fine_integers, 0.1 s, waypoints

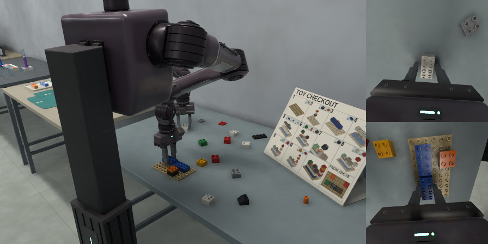R 279 63 32, 0 0 -100, -99 12 0, 30. L 602 247 20, 0 0 -100, 57 -82 0, 44. Base. Camera -574 -754 658, 70 61 -37, 63 -77 -7
27868,6287,3184,20865,-23456,22,3037,60242,24728,1993,-29966,-9402,-7,4438,0,0,0

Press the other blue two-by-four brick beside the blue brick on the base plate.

27844,5975,2786,20903,-23464,-29,40,60237,24685,2023,-29975,-9337,-41,4438,16,24,-1
